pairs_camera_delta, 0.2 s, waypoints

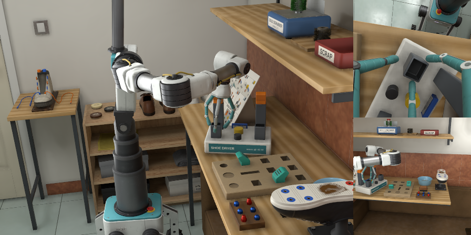R 171 38 1919, -8 90 43, 23 -41 88, 62, tips 0 -37 199, 33 19 200, -32 19 199. Base. Camera 888, -5 -92 -38

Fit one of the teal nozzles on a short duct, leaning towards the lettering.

position x=+7 y=-14 z=-23 rotation rx=+0.3 ry=-5.4 rz=-5.6 grip=-2 thumb thumb_x=+0 thumb_y=+1 thumb_z=+0 index index_x=-3 index_y=-1 index_z=-1 middle middle_x=+2 middle_y=-1 middle_z=+0
